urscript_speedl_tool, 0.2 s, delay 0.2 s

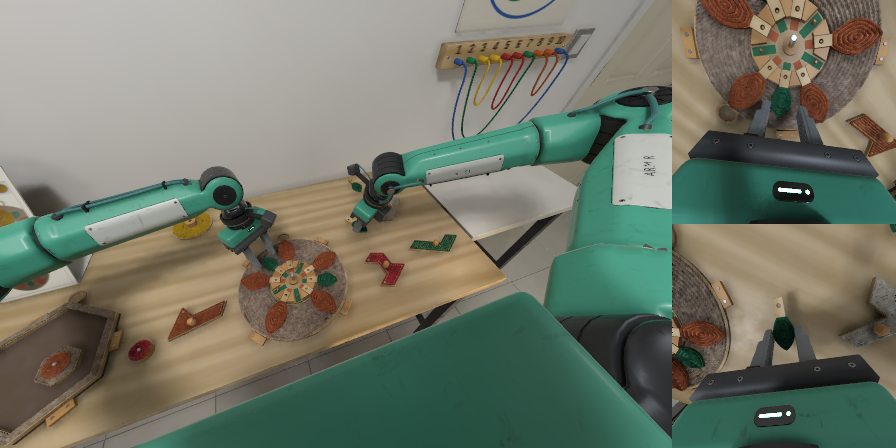R 72 494 430, -20 97 15, 62 1 78, 30. L -187 490 318, 19 97 -14, -56 0 -83, 40. Base. Camera 1343, 0 75 66, 100 0 0

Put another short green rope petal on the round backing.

speedl(in_tool([0.006, -0.171, -0.041, -0.16, 0.02, 0.68]), a=5) # right
rq_move(191) # right
speedl(in_tool([-0.117, 0.152, -0.065, 0.03, -0.03, -0.11]), a=5) # left
rq_move(163) # left
set_base([0.000, 0.000, 0.00])
